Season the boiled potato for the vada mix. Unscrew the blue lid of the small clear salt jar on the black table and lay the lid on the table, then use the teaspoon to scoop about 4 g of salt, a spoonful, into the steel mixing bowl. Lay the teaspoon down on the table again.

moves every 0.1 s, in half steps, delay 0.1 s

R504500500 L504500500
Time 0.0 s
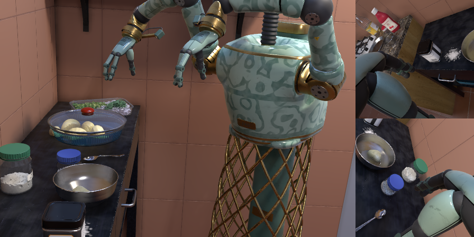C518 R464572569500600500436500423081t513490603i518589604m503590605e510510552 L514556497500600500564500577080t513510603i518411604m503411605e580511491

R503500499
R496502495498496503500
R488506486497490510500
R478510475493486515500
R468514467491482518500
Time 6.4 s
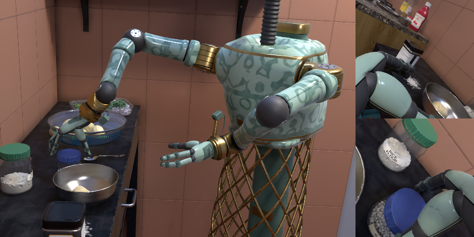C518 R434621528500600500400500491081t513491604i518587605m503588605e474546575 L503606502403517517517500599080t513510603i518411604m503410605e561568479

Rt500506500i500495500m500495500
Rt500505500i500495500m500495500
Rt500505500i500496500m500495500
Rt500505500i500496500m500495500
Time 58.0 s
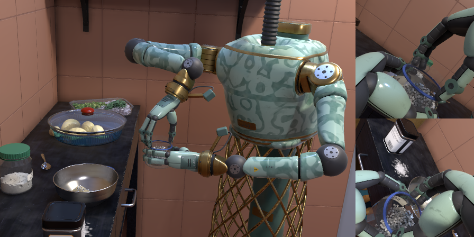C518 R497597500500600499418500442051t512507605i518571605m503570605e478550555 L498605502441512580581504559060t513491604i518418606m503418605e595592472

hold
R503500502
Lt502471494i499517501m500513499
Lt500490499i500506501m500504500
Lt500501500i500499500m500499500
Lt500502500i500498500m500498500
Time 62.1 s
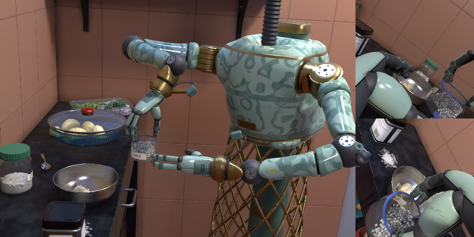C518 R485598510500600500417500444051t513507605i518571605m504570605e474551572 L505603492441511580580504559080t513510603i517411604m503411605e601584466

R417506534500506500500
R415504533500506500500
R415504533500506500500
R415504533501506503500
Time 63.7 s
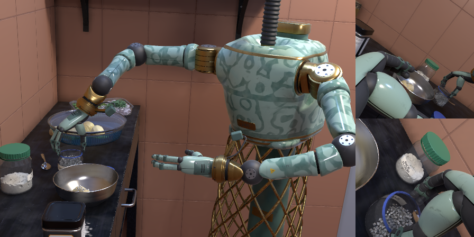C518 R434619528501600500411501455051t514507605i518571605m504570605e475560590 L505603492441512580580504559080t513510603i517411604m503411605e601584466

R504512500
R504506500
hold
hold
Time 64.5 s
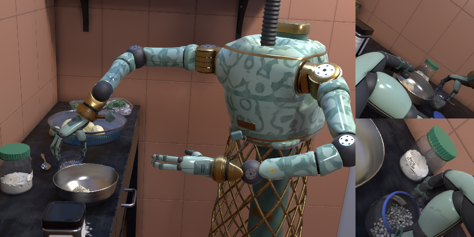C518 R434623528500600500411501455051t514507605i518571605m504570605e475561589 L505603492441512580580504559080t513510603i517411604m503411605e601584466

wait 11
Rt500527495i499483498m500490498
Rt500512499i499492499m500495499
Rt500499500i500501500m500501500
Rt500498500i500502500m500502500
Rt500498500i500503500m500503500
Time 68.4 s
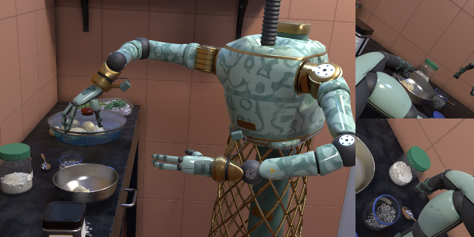C518 R444599533499600499410499456081t513493604i518586605m503586605e478556599 L505603492441512580580504559080t513510603i517411604m503411605e601584466

hold
hold
hold
hold
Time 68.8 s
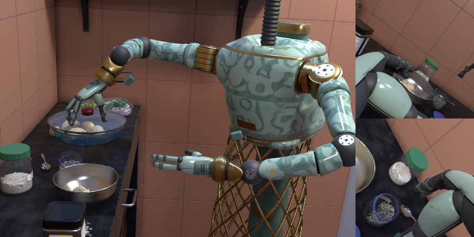C518 R445598534500600500410500456081t513493604i518586605m503586605e478555600 L505603492441512580580504559080t513510603i517411604m503411605e601584466

R504498500
hold
hold
hold
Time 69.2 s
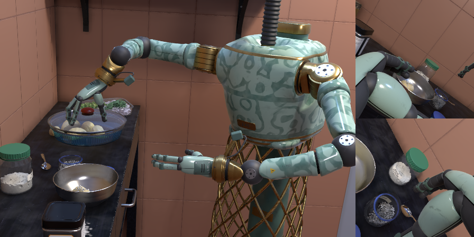C518 R445597534500600500410500456081t513493604i518586605m503586605e478555600 L505603492441512580580504559080t513510603i517411604m503411605e601584466

hold
R504498500
hold
hold
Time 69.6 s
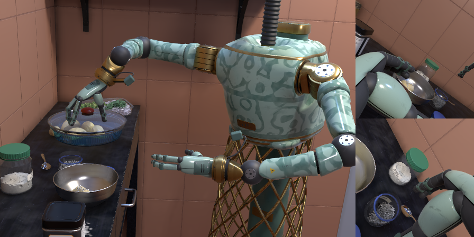C518 R445597534500600500410500456081t513493604i518586605m503586605e478555600 L505603492441512580580504559080t513510603i517411604m503411605e601584466

hold
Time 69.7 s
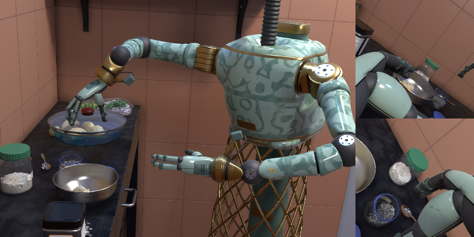C518 R446597533500600500410500456081t513493604i518586605m503586605e478555600 L505603492441512580580504559080t513510603i517411604m503411605e601584466

hold
hold
hold
hold
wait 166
done
